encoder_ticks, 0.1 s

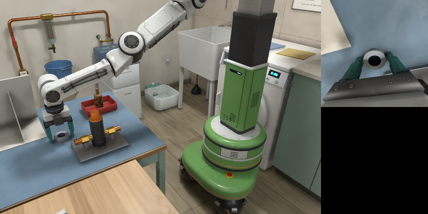R joints -15 60 52 24 -45 -75 -92, 967 -9 815, 0 0 -100, -100 5 0, 73. Torso joints 515. Camera 1068 933 1415, -46 -75 -48, -85 53 -1
1882,2726,2645,2320,1536,1191,1003,73,515

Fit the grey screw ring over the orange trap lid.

1884,2727,2643,2315,1536,1192,1005,36,515
